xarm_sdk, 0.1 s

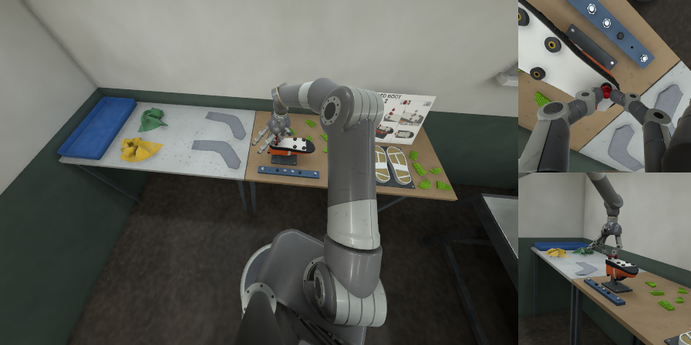R 610 386 187, 1 0 -100, -83 56 -1, 8, tips 0 -14 175, 30 127 155, 0 18 176, -30 126 155. Camera 0 187 935, 44 23 -87, 45 -89 0
arm.set_servo_cartesian([610.1, 385.5, 186.8, -179.6, 0.1, -123.7])
arm.set_gripper_position(45)
arm.move_thumb(0.0, -13.7, 175.5)
arm.move_index(30.3, 126.7, 155.0)
arm.move_middle(0.0, 17.6, 175.6)
arm.move_ring(-30.3, 126.4, 155.0)

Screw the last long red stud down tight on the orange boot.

arm.set_servo_cartesian([607.0, 387.1, 185.5, -179.9, 0.0, -150.5])
arm.set_gripper_position(0)
arm.move_thumb(0.0, -4.2, 172.1)
arm.move_index(30.3, 126.8, 154.9)
arm.move_middle(0.0, 10.8, 173.4)
arm.move_ring(-30.3, 126.5, 154.9)
